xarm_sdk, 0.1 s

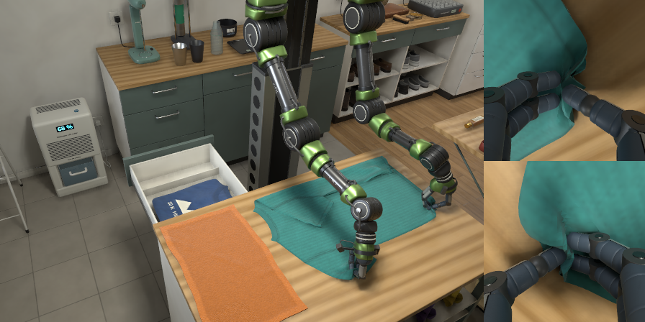R 724 -197 814, -3 2 -100, -88 47 4, 0, tips 0 -7 139, 12 10 143, -12 10 143. L 616 273 814, -2 -2 -100, 72 69 -3, 1, tips 0 7 139, 12 -12 143, -12 -11 143. Base. Camera 1254 -918 1901, -69 37 -62, 45 89 2
right.set_servo_cartesian([724.2, -197.5, 813.8, 177.8, 0.1, -117.9])
right.set_gripper_position(3)
right.move_thumb(0.0, -7.2, 139.3)
right.move_index(11.5, 10.4, 142.6)
right.move_middle(-11.5, 10.2, 142.7)
left.set_servo_cartesian([616.3, 273.2, 814.2, -178.0, 0.1, 133.7])
left.set_gripper_position(7)
left.move_thumb(0.0, 6.6, 138.9)
left.move_index(11.5, -11.9, 142.9)
left.move_middle(-11.5, -11.2, 142.8)
base.move(0.0, 0.0, 0.0)

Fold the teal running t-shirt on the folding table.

right.set_servo_cartesian([721.5, -196.3, 813.0, 177.8, 0.1, -117.9])
right.set_gripper_position(186)
right.move_thumb(0.0, -23.6, 145.9)
right.move_index(11.5, 21.7, 146.8)
right.move_middle(-11.5, 22.0, 146.8)
left.set_servo_cartesian([614.5, 271.0, 813.6, -178.0, 0.0, 133.7])
left.set_gripper_position(182)
left.move_thumb(0.0, 23.1, 146.1)
left.move_index(11.5, -21.7, 147.1)
left.move_middle(-11.5, -20.7, 146.3)
